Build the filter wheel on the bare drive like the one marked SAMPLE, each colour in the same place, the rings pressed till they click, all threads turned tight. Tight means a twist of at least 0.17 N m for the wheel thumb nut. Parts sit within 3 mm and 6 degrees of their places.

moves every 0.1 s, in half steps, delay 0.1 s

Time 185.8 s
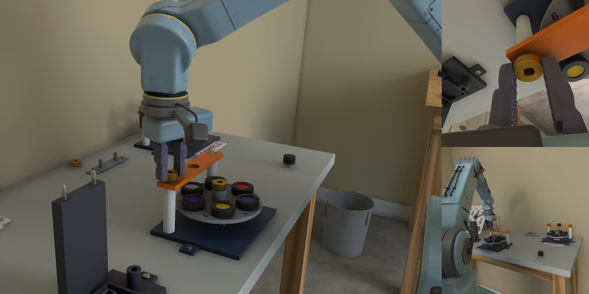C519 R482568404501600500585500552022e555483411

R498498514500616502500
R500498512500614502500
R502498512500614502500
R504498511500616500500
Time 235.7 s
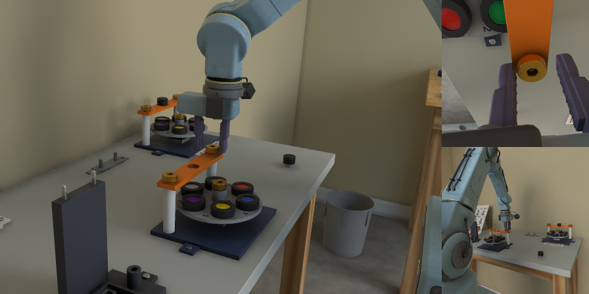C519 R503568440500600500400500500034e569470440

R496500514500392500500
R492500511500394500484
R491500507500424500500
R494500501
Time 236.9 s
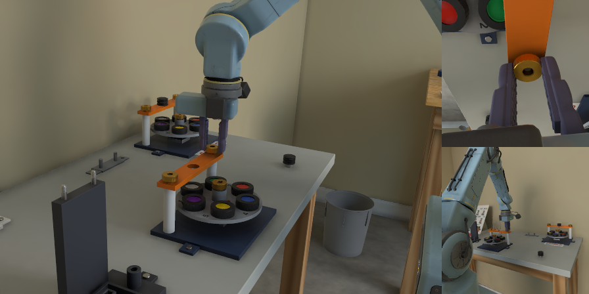C519 R502568439500600500411500545021e568470434

R489500492500614502500
R487500494500614502500
R486500496500614502500
R486500500500616502500
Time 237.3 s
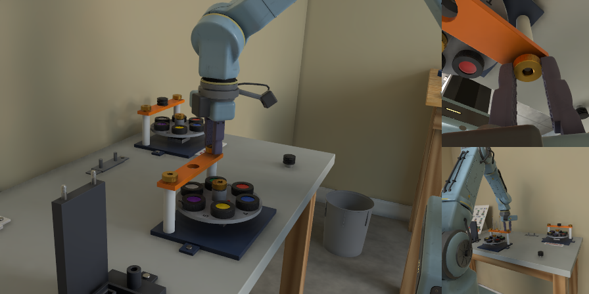C519 R501569437500600500478501597021e566471426

R486500502502614502500
R485500504502614502500
R487500506500614502500
R488500510500616502500e484516457
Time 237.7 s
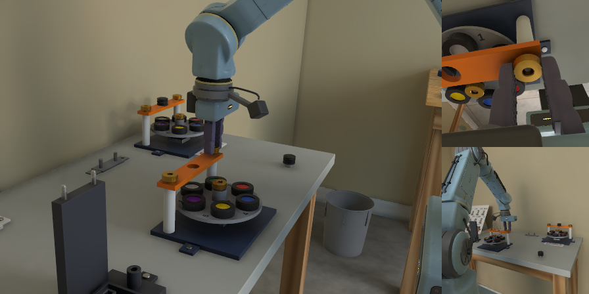C519 R498569437500600500561500579021e563474418

R490500511500614502500
R494500513502614502500
R496498514502616502500
R500498514500614502500
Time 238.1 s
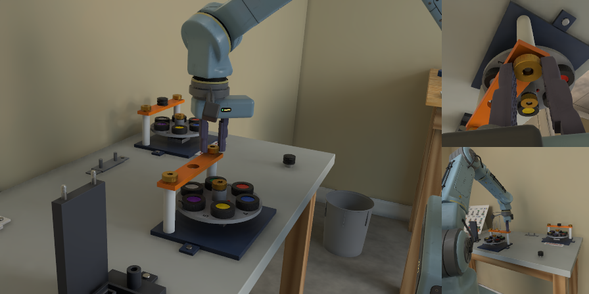C519 R497569439500600500600500492021e560478409

R502498512500614502500
R504498511502618502500
R507498509502616500500
R509498507500612502500e487532452
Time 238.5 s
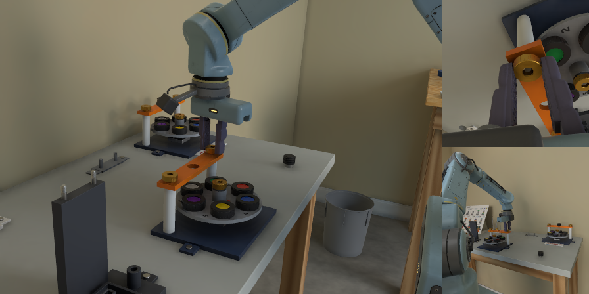C519 R498569442500600500557500418021e558483400

R507498505500590502500e490528458
R504498503502548500500e495516479
R502498500
hold
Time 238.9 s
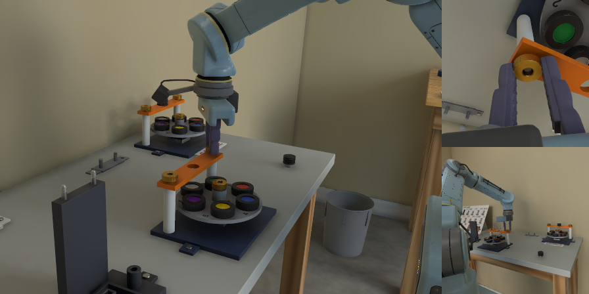C519 R499569442500600500519500402021e557487395

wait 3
R502496500
hold
hold
R502496502500500500513
R499496504500492500500
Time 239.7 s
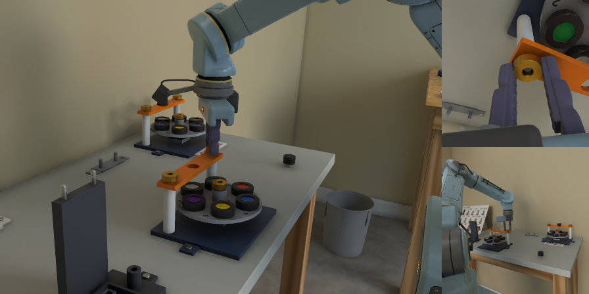C519 R499569442500600500519500402022e557487395

R495498503500456500500
R490502499500416500500
R488500496500396500500
R489500492500394498500
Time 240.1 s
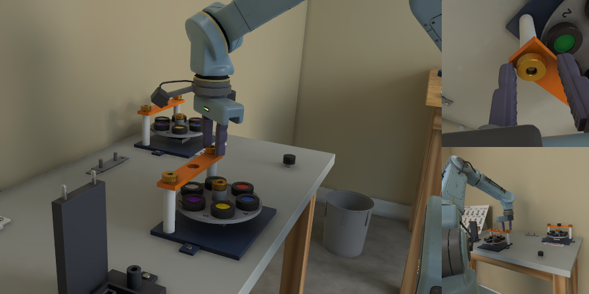C519 R497568442500600500567500425034e558482402

R492500489500396498500
R494500487500398500500
R498500488500396500500
R500500488500396498500
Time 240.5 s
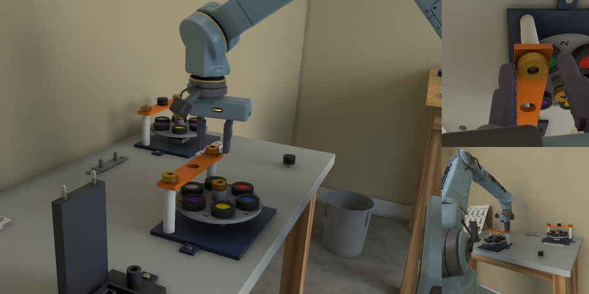C519 R496569439500600500600500506034e560478410

R502500486500396498500
R504500486500394500500e510486526
R508500489500396500500
R509500491500396500500
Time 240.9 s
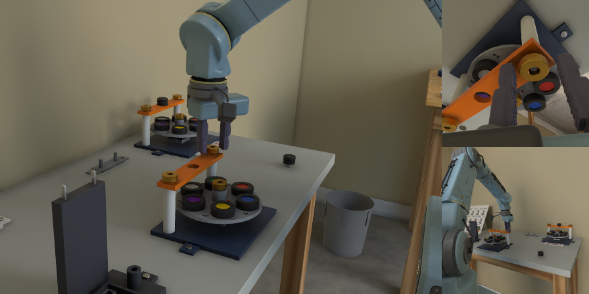C519 R497569437500600500572500570034e563474417

R511500494500396498500
R513498494500396498500
R515500496500394500500
R514500502500396500500
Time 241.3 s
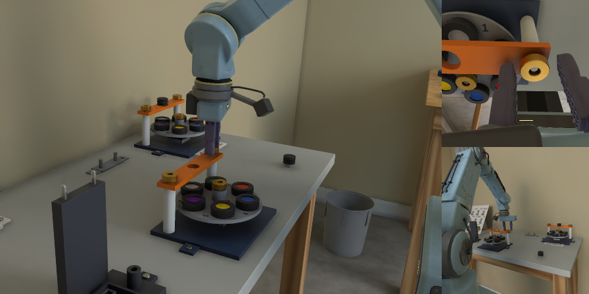C519 R500568436500600500490500599034e566472424

R514500504500394500500
R511500506500394500500
R511500510500394500500
R506500511500404500484
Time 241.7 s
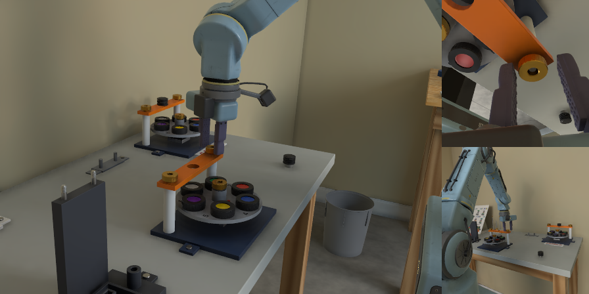C519 R502568437500600500427500569034e568470433

R501500508500440500500
R497500504500488500500e497502495
R494500497500542500500
R493500493500586500493
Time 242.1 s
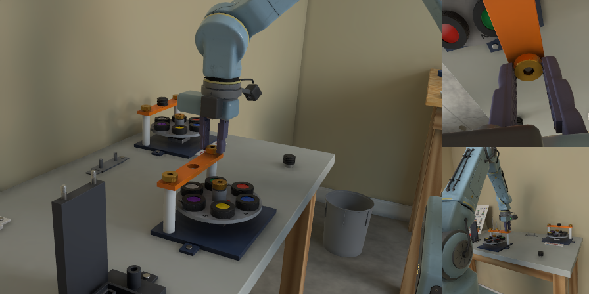C519 R502568438500600500424500565022e568470433

R491500495500604500500
R491500495500608500500
R490500497500606502500
R490500499500608502500
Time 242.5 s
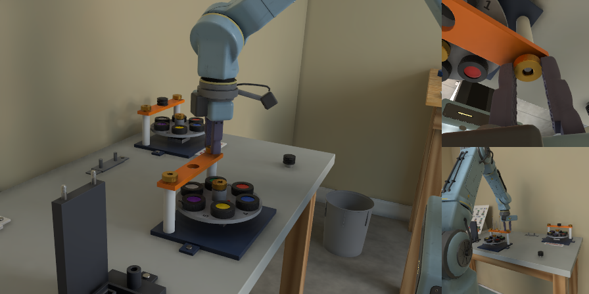C519 R500568437500600500496500600021e566471426

R490500501500604500500
R490500503500606500500
R491500505500604500500
R491500507500606502500
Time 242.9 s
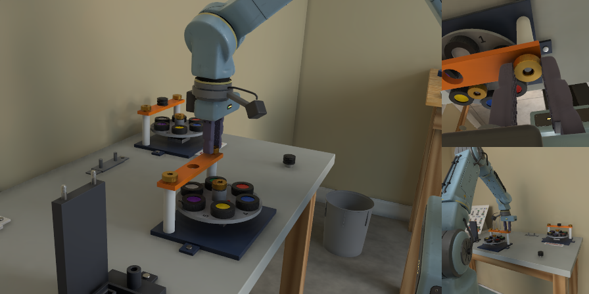C519 R498569437500600500562500578021e564474419

R493500507500606502500
R495500507500598502500e487516462
R497500506500560500500
R498500502500520500500
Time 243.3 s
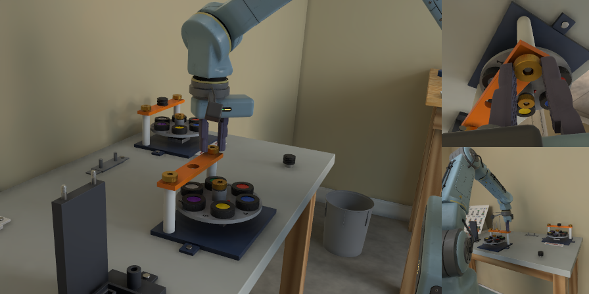C519 R497569439500600500597500524021e561476412

hold
hold
R500500500500514500500
R500500502500530500500
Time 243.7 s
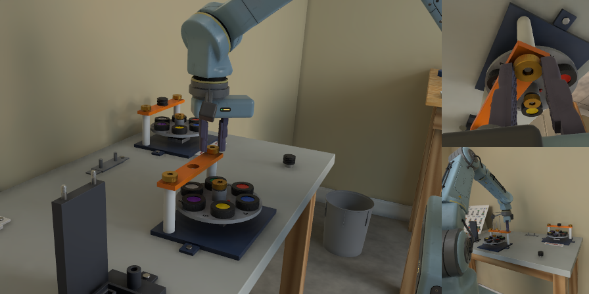C519 R497569439500600500599500516021e561477411

R500500502500536500500
R499500504500536500500
R499500504500536502500
R499500504500538502500
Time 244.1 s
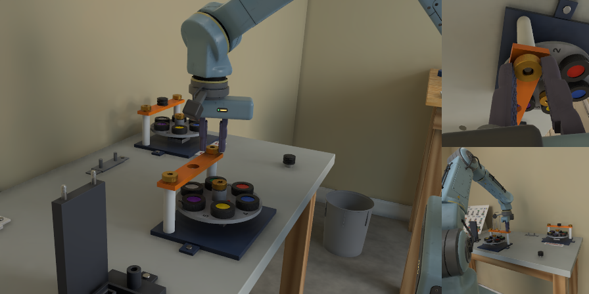C519 R497569440500600500599500488021e560478409

R500500502500538500500
R500500502500538500500
R502500502500536500500
R502500502500536502500
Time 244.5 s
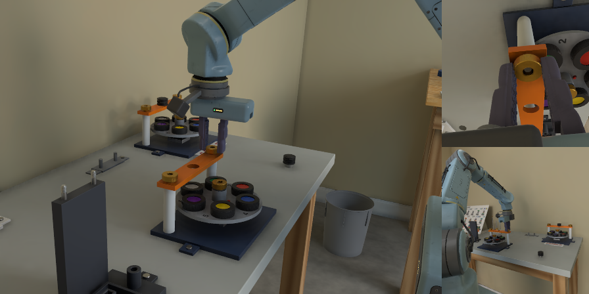C519 R497569441500600500592500461021e560480406

R502500502500538502500
R502500502500538500500
R502500502500538500500
R502500502500536500500
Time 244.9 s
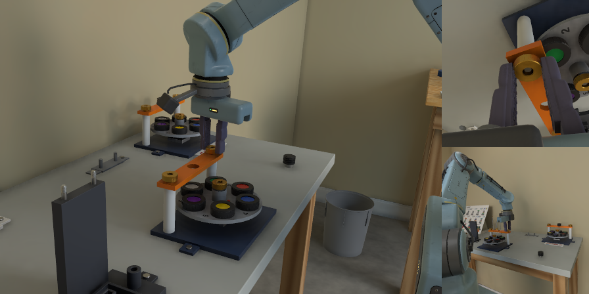C519 R498569441500600500574500433021e559481403

R502500502500536500500
R502498500500538500500
R504498501500538500500
R504498501500538502500
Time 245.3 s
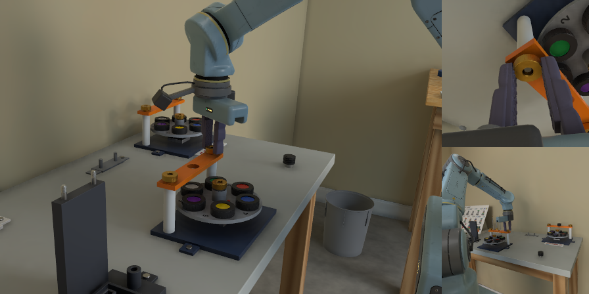C519 R498569442500600500555500416021e558483400

R504498501500538502500
R504498501500536500500
R504498501500536500500
R504498501500534500500
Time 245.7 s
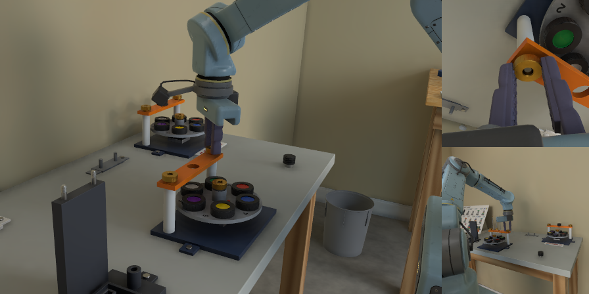C519 R499569442500600500529500404021e557485397

R502498498500522500500
hold
hold
R500498500500500500513
